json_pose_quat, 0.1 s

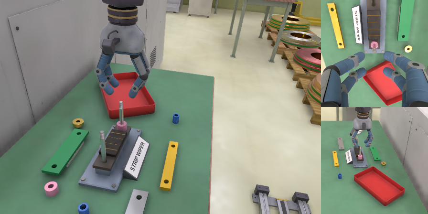R 744 -314 149, 1 1 -100, 100 0 1, 35, tips 19 -26 147, 18 25 147, -18 26 146, -18 -26 147. Base. Camera 578 184 433, 12 -83 -54, -98 -19 6
{"arm": {"position": [0.744, -0.314, 0.149], "rotation": [0.000, -0.708, -0.706, -0.005], "gripper": 0.035, "thumb": [0.019, -0.026, 0.147], "index": [0.018, 0.025, 0.147], "middle": [-0.018, 0.026, 0.146], "ring": [-0.018, -0.026, 0.147]}, "base": [0.000, 0.000, 0.000]}

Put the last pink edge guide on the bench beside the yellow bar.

{"arm": {"position": [0.744, -0.314, 0.095], "rotation": [-0.002, -0.708, -0.706, -0.004], "thumb": [0.019, -0.026, 0.146], "middle": [-0.018, 0.025, 0.146]}}
